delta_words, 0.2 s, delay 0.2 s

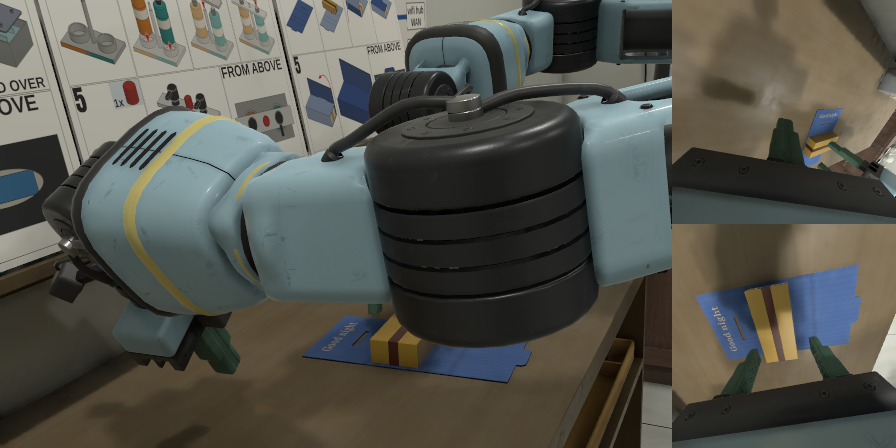R 59 296 761, -7 99 -9, 93 3 -36, 69. L -124 292 647, 24 83 50, 34 -55 76, 0. Base. Camera 353, -2 26 97, 100 7 0

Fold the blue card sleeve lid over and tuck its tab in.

R right 15 down 1 near 3 ccw 36 tipleft 6 close 64 L right 0 B500500500
